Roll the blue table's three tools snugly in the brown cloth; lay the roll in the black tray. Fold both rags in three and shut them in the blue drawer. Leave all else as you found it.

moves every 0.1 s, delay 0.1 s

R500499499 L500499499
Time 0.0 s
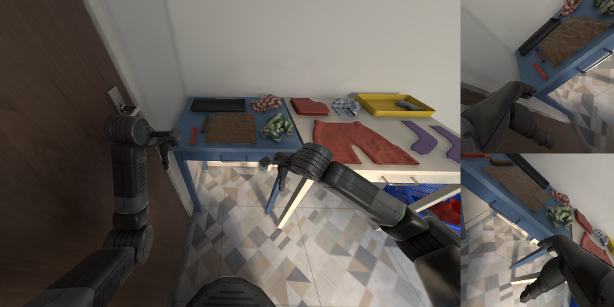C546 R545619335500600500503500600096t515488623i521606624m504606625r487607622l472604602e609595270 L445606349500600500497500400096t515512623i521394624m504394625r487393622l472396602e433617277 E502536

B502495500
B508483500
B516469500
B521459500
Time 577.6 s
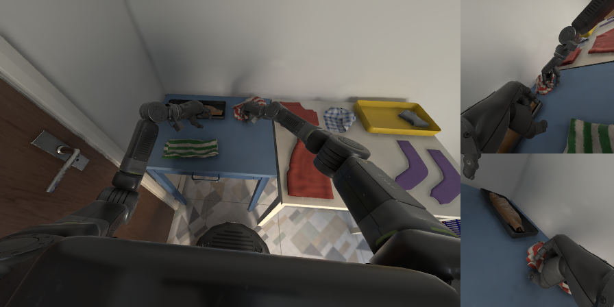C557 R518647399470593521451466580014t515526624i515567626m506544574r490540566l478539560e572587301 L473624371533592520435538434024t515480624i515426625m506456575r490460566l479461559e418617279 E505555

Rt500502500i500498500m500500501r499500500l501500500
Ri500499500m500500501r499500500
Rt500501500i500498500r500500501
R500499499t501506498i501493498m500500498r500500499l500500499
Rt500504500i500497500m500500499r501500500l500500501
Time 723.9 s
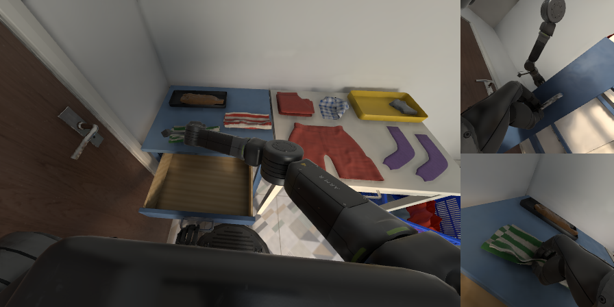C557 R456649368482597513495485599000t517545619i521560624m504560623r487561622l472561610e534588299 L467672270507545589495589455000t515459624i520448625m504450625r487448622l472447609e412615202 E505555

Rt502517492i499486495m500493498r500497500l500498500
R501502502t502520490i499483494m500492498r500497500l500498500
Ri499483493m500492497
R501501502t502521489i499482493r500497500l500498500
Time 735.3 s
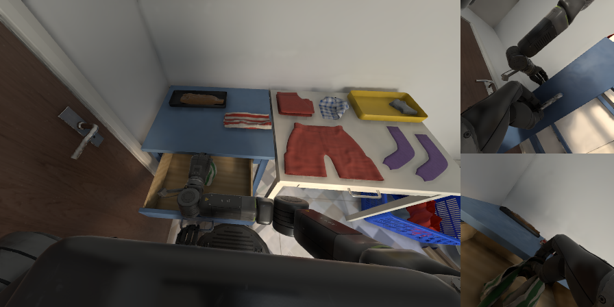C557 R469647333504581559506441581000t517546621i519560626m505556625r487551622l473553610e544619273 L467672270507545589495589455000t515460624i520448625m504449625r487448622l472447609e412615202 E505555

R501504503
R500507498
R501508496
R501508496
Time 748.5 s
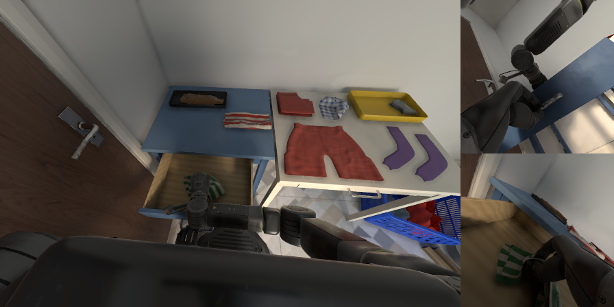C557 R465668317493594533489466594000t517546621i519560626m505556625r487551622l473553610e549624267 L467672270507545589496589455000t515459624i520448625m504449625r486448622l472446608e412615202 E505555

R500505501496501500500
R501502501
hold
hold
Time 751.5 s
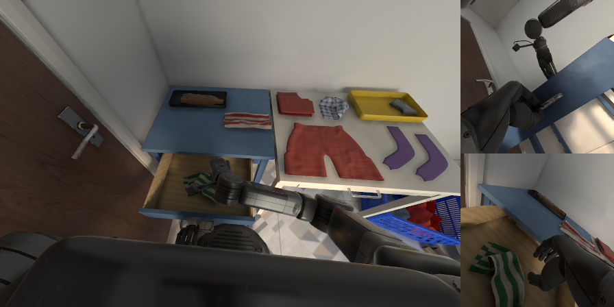C557 R485647318484598512482485597034t515523624i521571625m504571625r487572622l472573610e573619273 L466672270507545589496589455000t515459624i520448625m504450625r488448623l472447608e412615202 E505555

hold
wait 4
R500500500
hold
hold
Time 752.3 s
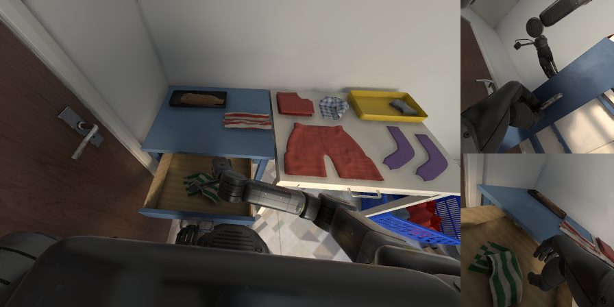C557 R485647319484598511482486597034t515523624i521571625m504571625r487572622l472573610e574618273 L466672270507545589496589455000t515459624i520448625m504450625r488448623l472447608e412615202 E505555

R500504497500495498500t500494500i500506500m500506500r500506500l501507500
R501509494499490497500t500490500i500510500m500510500r500509500l501509500
R502512493499487496500m500508500l500508499
R502512493499487496500r500504500 Lt503472487m500502499l503506498
R500512493499487495500
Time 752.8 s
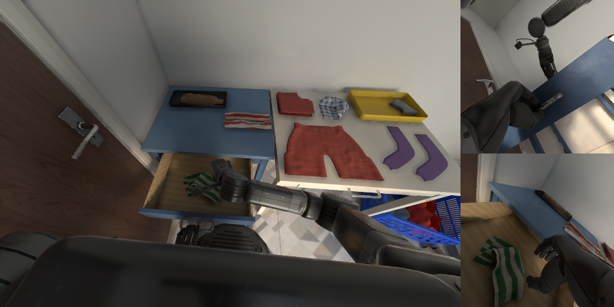C557 R486650317486599509471487595050t515514624i521580625m504580625r487580622l473582609e577617274 L466672270507545589496589455000t515459624i520448625m504450625r488448623l472447608e412615202 E505555

R501512492499487495500e508492507
R501512493499487496500
R501513493499488496500
R500514494499488496500
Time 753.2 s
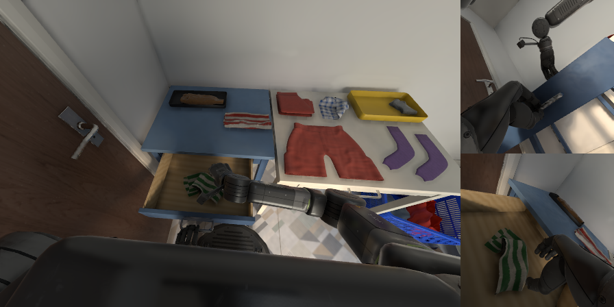C557 R486655314491599506454491588053t515513624i521581625m504581625r487581622l472583609e580615276 L466672270507545589496589455000t515459624i520448625m504450625r488448623l472447609e412615202 E505555

R500514495500489496500
R500515496501490496500
R500515496502490496500
R499515496502490497500
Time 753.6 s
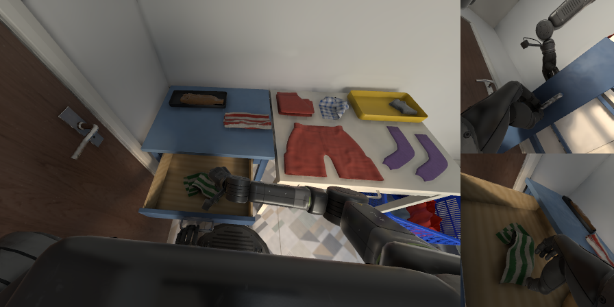C557 R486661311496600505441494580053t515513624i521581625m504581625r487581622l472583609e581613277 L466672270507545589496589455000t515459624i520448625m504450625r488448623l472447609e412615202 E505555

R499515496501490497500
R499515496501490496500
R500514496501491496500
R500509497501494498500
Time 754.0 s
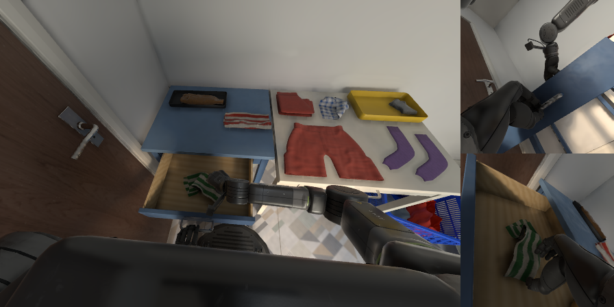C557 R486667310501600507430496571053t515513624i521581625m504581625r487581622l472583609e581613278 L466672270507545589496589455000t515459624i520448625m504450625r488448623l472447609e412615202 E505555

hold
hold
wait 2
R500500500
R500502500
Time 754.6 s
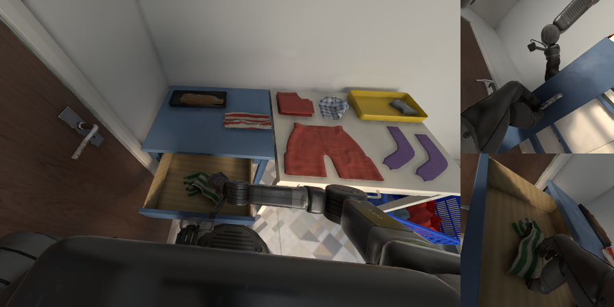C557 R486669309502600508426496568053t515513624i521581625m504581625r487581622l472583609e581612278 L466672270507545589496589455000t515459624i520448625m504450625r488448623l472447609e412615202 E505555

R500504500
R500505500
R501506500
R501506500e499499501
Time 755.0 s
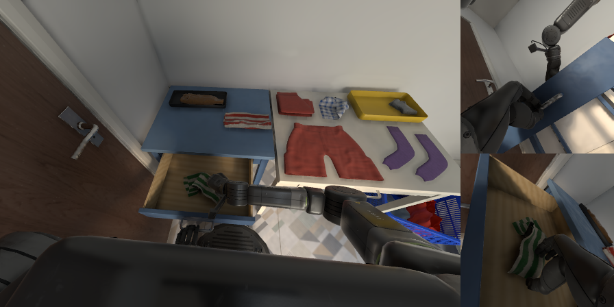C557 R486671309502600508426496568053t515513624i521581625m504581625r487581622l472583609e581613278 L466672270507545589496589455000t515459624i520448625m504450625r488448623l472447609e412615202 E505555

R501506501
R500505501
R500506500
R500506499
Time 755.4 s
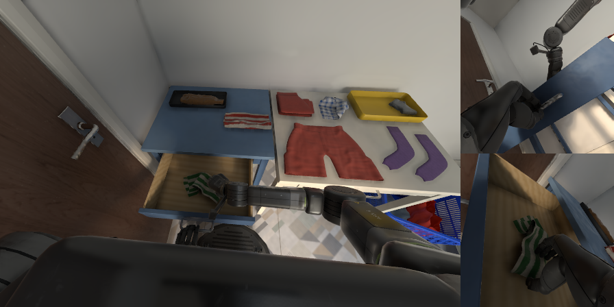C557 R486674309502600508426496568053t515513624i521581625m504581625r487581622l472583609e580613278 L466672270507545589496589455000t515459624i520448625m504450625r488448623l472447609e412615202 E505555

R501506500 Lt504472486m500501499r501510495l502505498
R501506500
R500505501
R500506501
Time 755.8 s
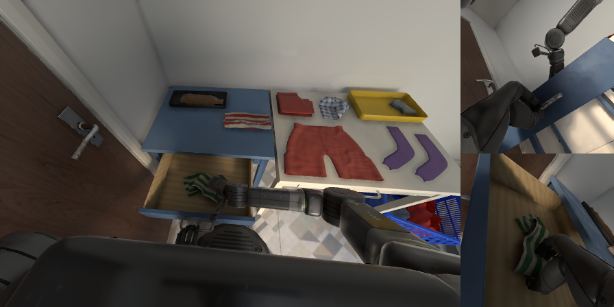C557 R486676309502600508427496568053t515513624i521581625m504581625r487581622l472583609e580614277 L466672270507545589495589455000t515459624i520448625m504449625r486449623l472447609e412615202 E505555

R500506500 Lr503511495
R501506500
R500499500 L500499500500500500500
R501499500
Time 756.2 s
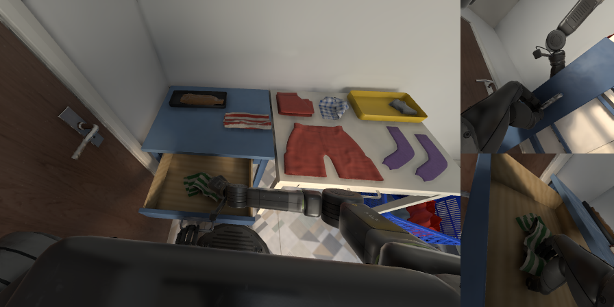C557 R486678309502600508426496568053t514512624i521581625m504581625r487581622l472583609e579614277 L466673270507545589495589455000t515459624i520448625m504449625r486449623l472447608e412615202 E505555

Ri500499501
Lt503473487l501505498
hold
Lr503511494
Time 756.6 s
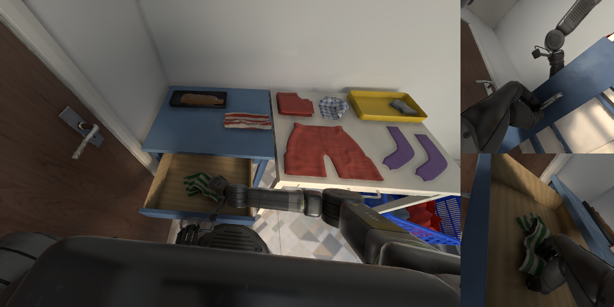C557 R486677309502600508426496568053t515512624i521581626m504581625r487581622l472583609e580614277 L466673271506545589494589455000t516459624i520448625m504450624r486450623l472447608e411615202 E505555

Ri500500499
R501501500
Lr502510495
R500501500
R500501501i501499500
R500502501 Ll502505498
Rt501501500r500499500l500498500
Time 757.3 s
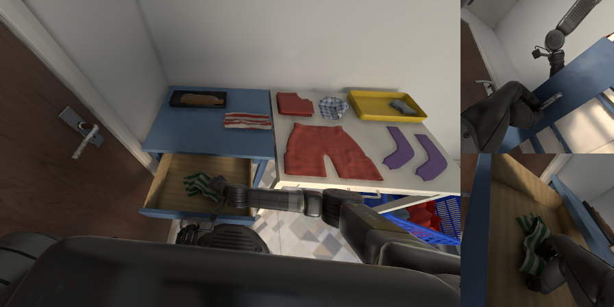C557 R486678309502600508427496568054t515512624i521581625m504581625r487581622l472583609e580614277 L466673271506545589494589455000t516459624i520448625m504450624r487450622l472447608e411615202 E505555

Rt500504500i500498500r500495500l500495500
R499501501t501512500i499495500m500497500l500495500
R499501502t502521497i499490499m500495499r500496500
R498501503t503531493i499483498m500491499r500497500l500498500
R498501503t502528491i500482497m500490498r500495500l500495500 Lt502473487
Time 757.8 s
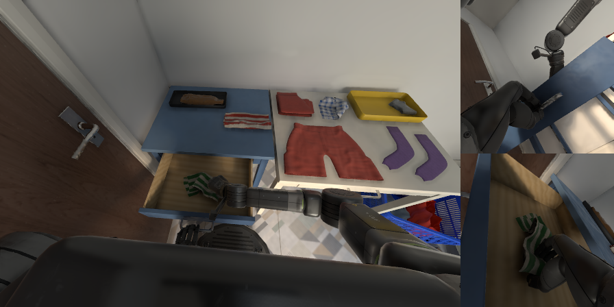C557 R485678310502600508427496568039t516523624i521577625m504578625r487577622l472578609e579614277 L466673271506545589494589455000t516459624i520448625m504450624r487450622l472447608e411615202 E505555

R498501502t501519493i500485497m500490498r500493500l500493500 Lr502510494
R499501502t500507498m500492499r500491500l500491500
R499501502t500497503i500495500m500496501r500493500l500493500
R498501503t500495503i500497500r500495500l501494500
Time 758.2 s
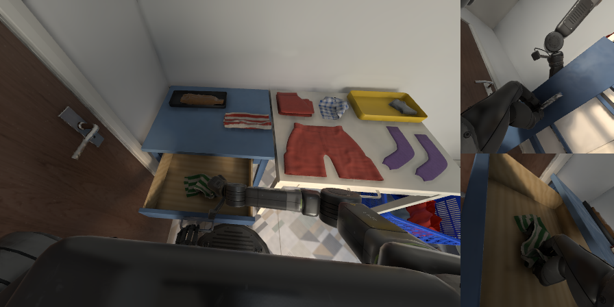C557 R485678310502600508427496568003t517546617i521563623m504566623r487568622l472570609e578615277 L466673271506545589494589455000t515459624i520449625m504450624r486450622l472447608e411615202 E505555

Rt500494503i500498501m500499501r500495500l501496500
R498502503t500495502i500500501m500499501r500496500l500496500 Lr503511494
R498501503t500495502i500502501m500500501r500497500
R498501503t500502500i500499500m500499500r500498500l500498500
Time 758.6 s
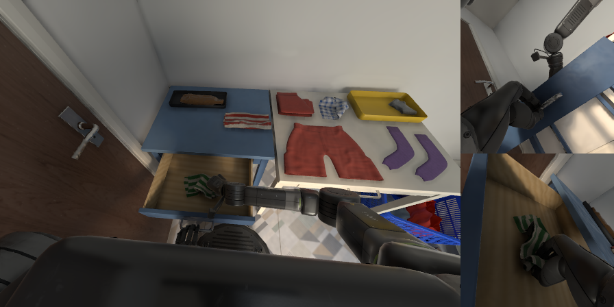C557 R484678311502600508426496568007t516539621i520559624m504563624r487562622l473564609e577615278 L466673271507545589494589455000t515459624i520449625m504450624r486450622l472447608e411615202 E505555

Rt500505499m500499500r500498500
R498501503t501515495i500494498m500496499l500499500
R498501503t503520492i500491497m500494499l500499500 Lr504511494
R498502503t503523489i500488496m500493498r500499500l500498500
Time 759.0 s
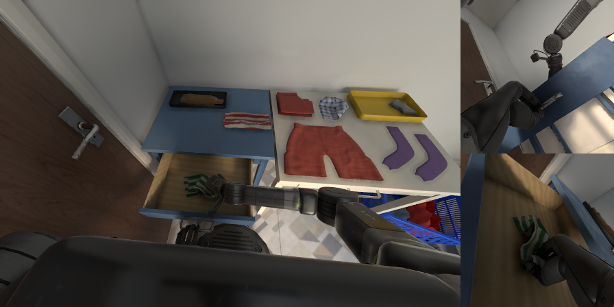C557 R483678312502600508426496568003t515541621i521558623m504561624r487559622l472562609e577614278 L466673271507545589494589455000t515459624i520449625m504450624r486450622l472447608e411615202 E505555

R498502502t504523488i499486495m501493498r500498500l500498500
R498501502t504524487i499485494m501493497r500497500l500497500 Lr502509495
R499501503t504525487m501493497
R499501503i499484494m500492497r500498500
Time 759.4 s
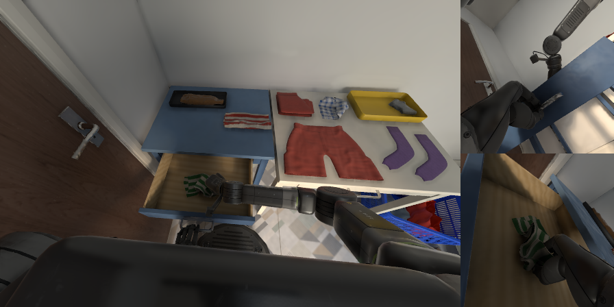C557 R482678313502600508426496568001t515543621i520558624m504559624r487557622l472559609e575614279 L466673271506545589494589455000t515459624i520449625m504450624r488450622l472447608e411615202 E505555

R499501503t504525487l500499500 Lr501509495
Ri500483494
R500502502t505526486r500499500l500499500 Ll503505498
Ri500483493m501492497r500498500l500499500
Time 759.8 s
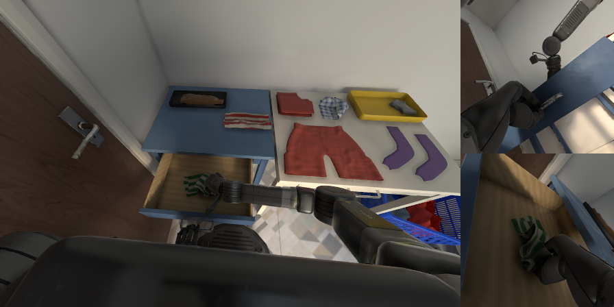C557 R481678313502600508426496568000t515542621i520558624m504558624r487555622l472557609e575614279 L466673271506545589494589455000t515459624i520449625m504450624r488450622l472447608e411615202 E505555

Rt504527486i498483493m501491497l500498500
R501501500 Ll502504498
hold
Rt504528485i499482492m500491496r500499500
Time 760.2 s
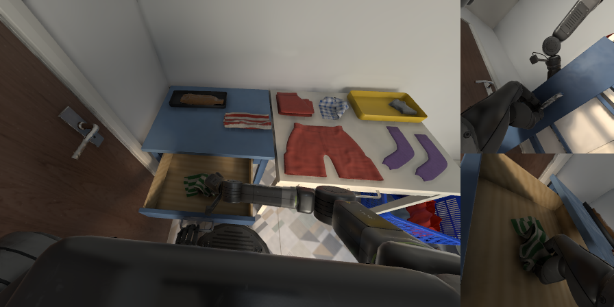C557 R481678313502600508426496568000t515542622i520558625m504558625r487554622l472555609e575614279 L466673271507545589494589455000t515459624i520449625m504450624r488450622l473447608e412615202 E505555

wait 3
R502495502500498500500
R504491503501497501500
R504487504502496502500
R504487503501496502500
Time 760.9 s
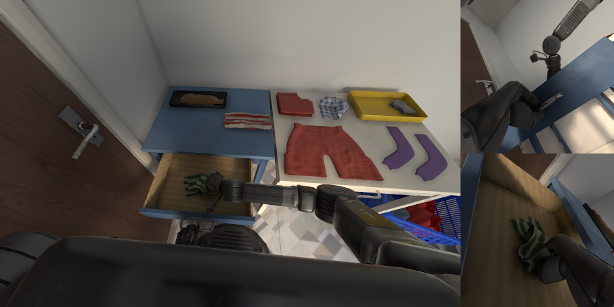C557 R482676314501600508425495566000t514543622i518558625m504558625r487554622l472555609e576613280 L466673271507545589494589455000t515459624i520449625m504450624r488450622l473447608e412615202 E505555

R503485503501496502500
R504485504501496502500
R504486503501496502500 Lt503473487
R503486504501496502500
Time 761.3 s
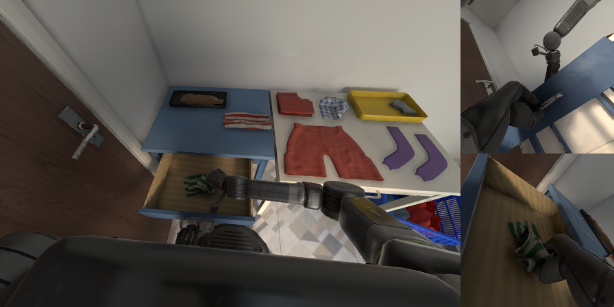C557 R483671315498599510422492562000t514543622i518558625m504558625r487554622l472555609e580611281 L466673270507545589494589455000t515459624i520449625m504450624r488450622l473447608e412615202 E505555

R501484505502495502500
R498482506501494502500
R497481507501493502500
R496481507501492502500 Ll501503499
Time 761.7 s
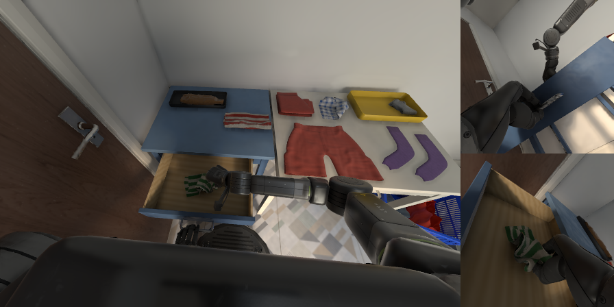C557 R483665316495599512418489556000t515543622i518558625m504558625r487554622l472555609e583607284 L466673270507545589494589455000t515459624i520449625m504450624r488450622l473447608e411615202 E505555

R496480507501492502500e504482515
R497481508501492502500e504481515
R497480508501492503500e504480514 Ll502504499
R497482507501493503500e503482512
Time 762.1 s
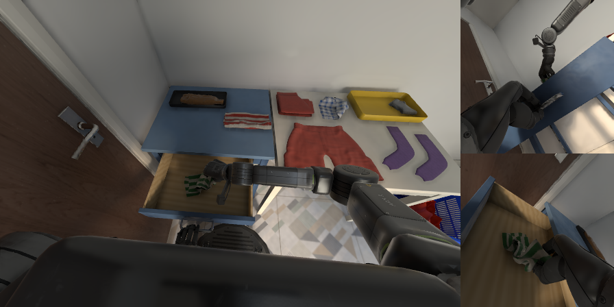C557 R481657319491599513413486547000t515543622i518558625m504558625r487553622l472555609e584601289 L466673270507545589494589455000t515459624i520449625m504450624r488450622l472447608e411615202 E505555

R498488505
hold
R500499500
R500499500
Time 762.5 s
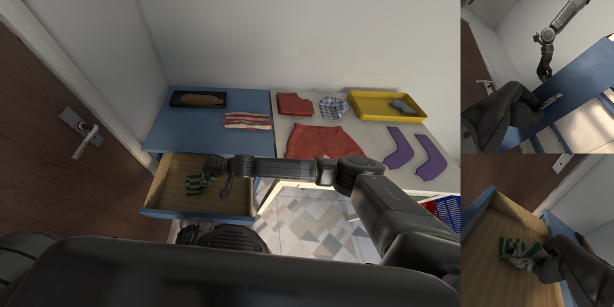C557 R481653321488598513410483541000t515543622i518558625m504558625r487553622l472555609e585596292 L466673270507545589494589455000t515459624i520449625m504450624r488449622l473447608e412615202 E505555

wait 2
R507503502500497499500 Li499515493
R513507503500495497500
R517509504500495496500 Li500517492
R516509503499495496500 Lt503472487i502520491m500502500
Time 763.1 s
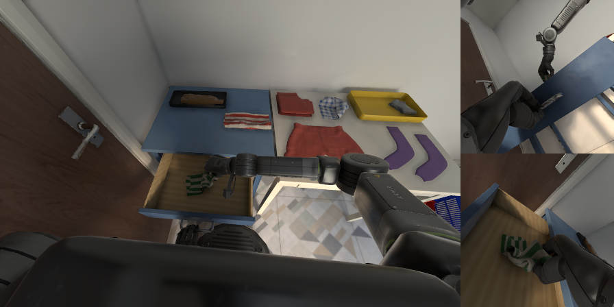C557 R483654321489599513408485538000t515543622i518558625m504558625r487553622l472555609e586594293 L466673270506545589494589455000t515459624i517449625m504450624r488450622l472447608e412615202 E505555

R517509503499495496500 Li500518492l501504499
R517509504499495496500 L501499499i499515493
R517509504499495496500
R516509504499495497500 Li497513494r501508495l501505498
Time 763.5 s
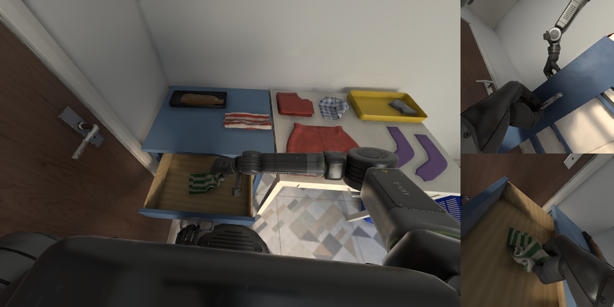C557 R490658322494599511406491532000t515543622i518558625m504558625r487553622l472555609e589590295 L466673271506545589494589455000t516459624i522449625m504451625r488450622l473447608e412615202 E505555

R516510503499494496500
R514510502499494495500 Li499516493
R513509503500495495500 Lt503471486i500518491
R512510502500495495500 Lt501472486m501507495r502507496l499504499
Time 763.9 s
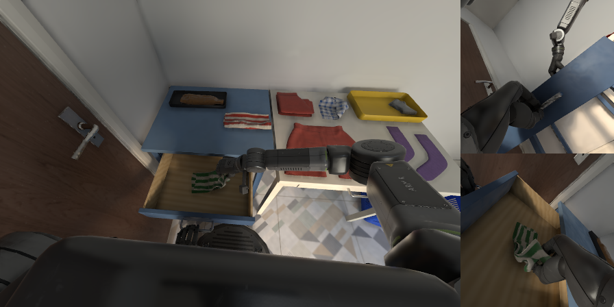C557 R496662323499600510403496524000t515543622i518558625m504558625r487553622l472555609e590585297 L466673270506545589494589455000t515459624i519449625m504451625r487450621l472447608e412615202 E505555

R512510503500495495500 Li499517492
R512510503499495494500 Lt502471486i498514494m500506496
R512509503499495495500 Ll500505499
R512510502499495495500 Li499516493r501506497
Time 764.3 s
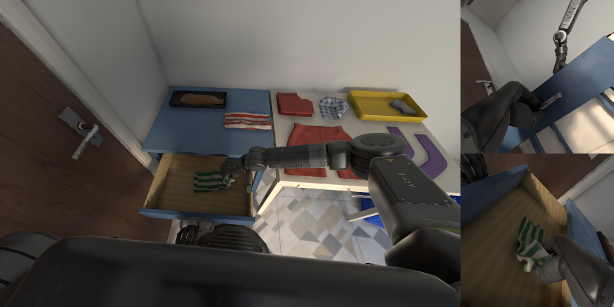C557 R501666324505599509402504518000t515543622i518558625m504558625r487553622l472555609e589581299 L466673271506545589494589455000t515459624i519449625m505452623r488450621l471448608e412615202 E505555

R512510502 Li501519491
R511509501
R511509501e503500499 Li500517492m501505497l501506498
R509508500 Li499515493r500506497
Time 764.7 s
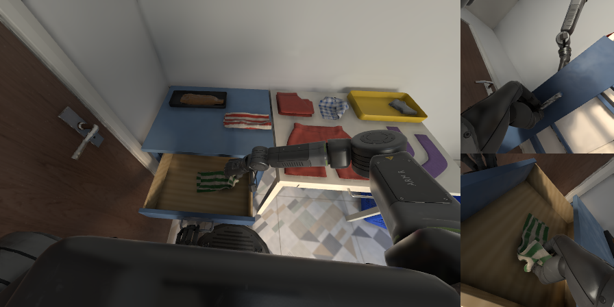C557 R506670325508599509401507514000t515543622i518558625m504558625r487553622l472555609e589580300 L466673271506545589494589455000t515459624i521450625m504452623r489450621l471448609e412615202 E505555

R507506501
Li500518491l502506498
Li502520490
Li501518491
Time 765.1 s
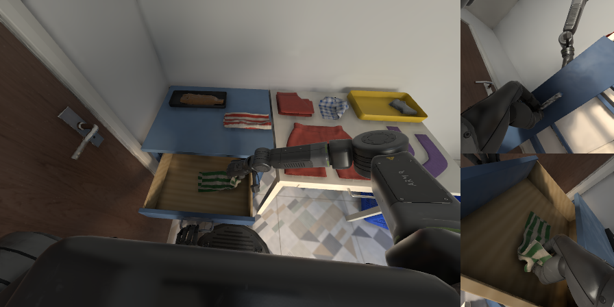C557 R508672325508599509401507514000t515543622i518558625m504558625r487553622l472555609e590579299 L466672271506545589494589455000t515460624i520450625m505452623r487450621l471448609e411615202 E505555

Li499515493
R501499500t504524488i502484494m500493497r500501500l500501501
R502499499t502507497i502496498m500502499r500508500l499508501 Li500516493l502506498
R503499499t500486502i502509500m500511500r500513500l500514501 Li501519491
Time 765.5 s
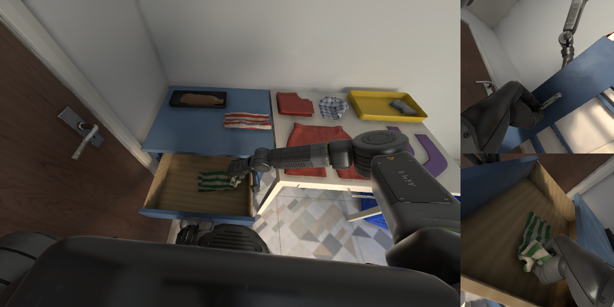C557 R508672325508599509401507514000t516543622i520558625m504558625r487554622l472556609e590579299 L466672271506545589494589455000t515460624i518450625m505452623r487450621l471448609e412615202 E505555

Rt499479503i500514501m500514501r500516500l501516500
Rt499477503i500515501m500512501 Lt503470486i500517492l503506498
Rt499489501i500507501m500505501r500507499l501506499 Li499516493
Rm500501500
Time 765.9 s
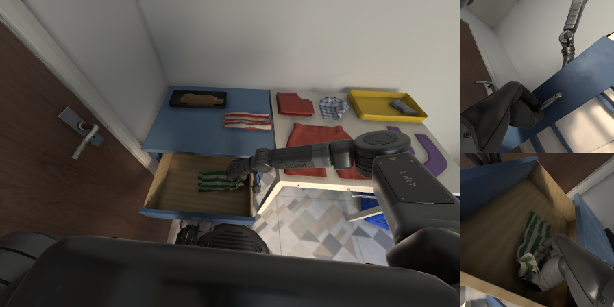C557 R508672324508599509401507514035t515522625i521572625m504572625r487571622l472573610e590579299 L466672271506545589494589455000t515460624i520450625m505452623r487450621l472448609e412615202 E505555

Ri500499500r500501500
hold
hold
R500496500
R499489499
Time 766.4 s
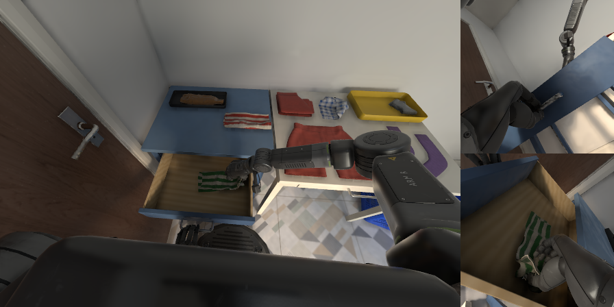C557 R508672324508599509401507514036t515521625i521572626m504572625r487573622l473575609e590579299 L466672271506545589494589455000t515460624i520449626m505452623r487450621l472448609e412615202 E505555

R499483499
R499480498
R499480498 Lt503470485i499517492m499504498r501505498l503506498
R499480498
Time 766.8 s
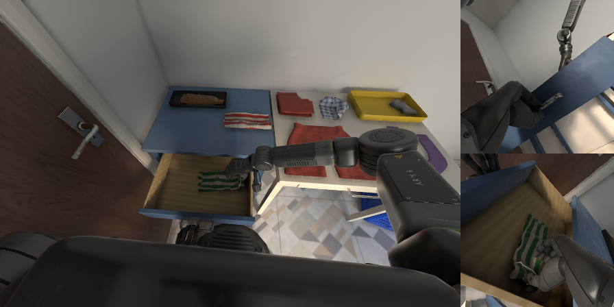C557 R508666324508599509401507514036t515521625i521572626m504572625r487573622l473575609e592577299 L466672271506545589494589455000t515460624i520449626m505452623r487450621l472448609e412615202 E505555

R495482499t500497500i500504500m500504500r500504500l500504500
R489484498 Li498514493m501503498
R483486497t500497500
R481487497 Li496512495l503506497
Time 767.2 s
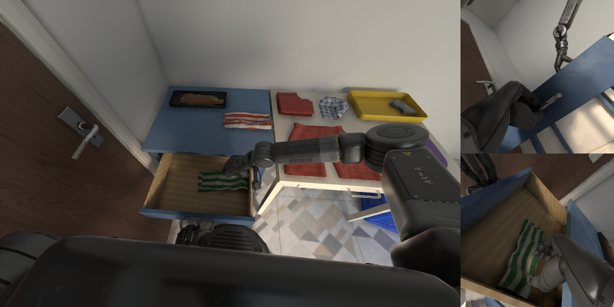C557 R506659323508599509401507514041t515519625i521575626m504575625r487576622l473578609e593574300 L466672271506545589494589455000t516460624i524450625m504452624r488450622l473448609e411615202 E505555

R480487498 Lt503470485i494508497r501505497
R480487498 Li495511495m500504498
R485489498 Lt503471486i497517492
R492494499 Ll503506498
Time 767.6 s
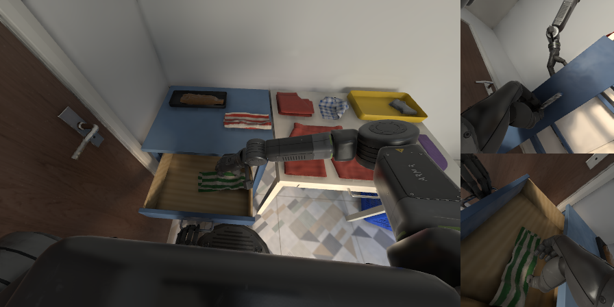C557 R498654322508599509401507514043t515518625i521576626m504576625r487577622l473579609e588573302 L466673270506545589494589455000t515459624i521449626m505452624r488449622l472448609e412615202 E505555

Li497515493
Li496512495
Ll503506497
R498501501t500498500i500502500m500502500r500502500l500502500
R487506502500499501500t500496500i500504500m500504500r500504500l500504500e486502505 Lt503470486i496515493
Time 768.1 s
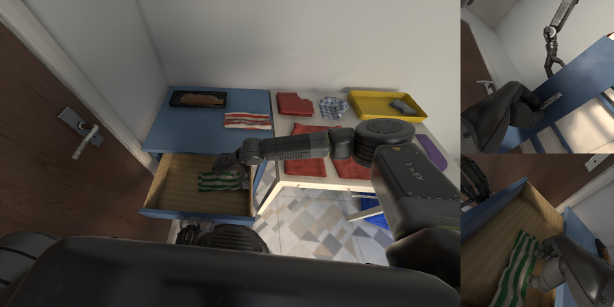C557 R496653321508599509401507514044t515517625i521576626m504576625r487577622l473579609e587573303 L466673271506545589494589455000t516459624i524449626m504452624r488450621l473448608e412615202 E505555

R475511503499497502500m500503500e475506507
R468515504499496502500 Lr501505498l503505498
R467515504498496502500 Lt504470485i495513494
R466516504498497503500
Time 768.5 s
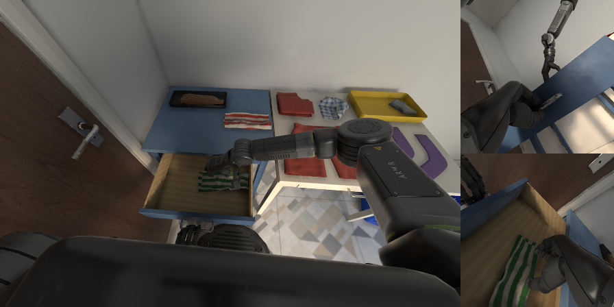C557 R487658323506599508401505511051t514514625i521580626m504580625r487580622l473582609e579575305 L466673271506545589494589455000t516459624i525449625m504452624r488450622l473448608e412615202 E505555

R466515504499497503500 Li496515493l503504498
R466516504499496503500 Li497517492
R468515504499496503500 Li500519491l502504498
R477515503
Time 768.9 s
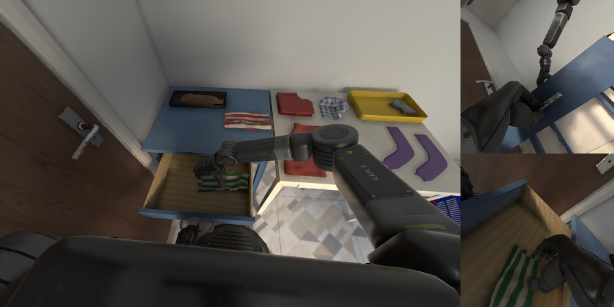C557 R473664324502600506400502505051t514514625i521580626m504580625r487580622l473582609e566581305 L466673270506545589494589455000t515459624i520449625m504452624r488449622l473447608e412616202 E505555

R486515502 Li498518492l502503498
R492515501
R493515501
R495512501e493514493 Lt503471486i496516492l501503499
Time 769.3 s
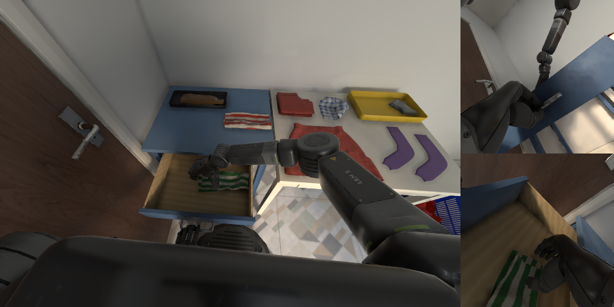C557 R467670324501600506400501504051t514514625i521580626m504580625r487580622l473582609e558586304 L466673271506545589495589455000t516459624i523449626m504452624r488450622l474446607e412616202 E505555

R499510501e498514493
R501508501e500513493 Li495514493l501502499
R502508500e499511493 Li493512495l501503499
R501508500e499511493
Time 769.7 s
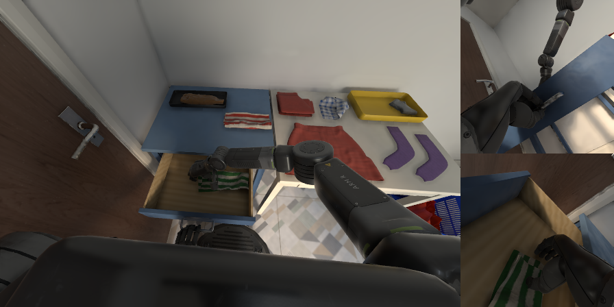C557 R466674325501600506400501504051t514514625i521580626m504580625r487580622l473582609e556591301 L466673271506545589495589455000t517458624i524450625m504453624r488450622l474446607e412615202 E505555

R501508500e499511494 Li496517492m500503498l500502499
Re499507496 Li498519491
hold
hold
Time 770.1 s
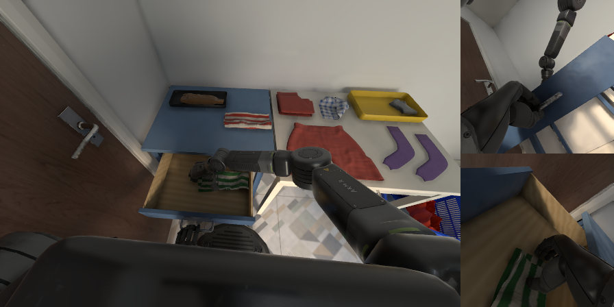C557 R466677325501600506400501505051t514514625i521580626m504580625r487580622l473582609e556595299 L466673271506545589495589455000t516458624i522449625m504453623r488450622l473446607e412616202 E505555

hold
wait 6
R500501500
hold
R501502499 Lt504471486i498519491l500502500
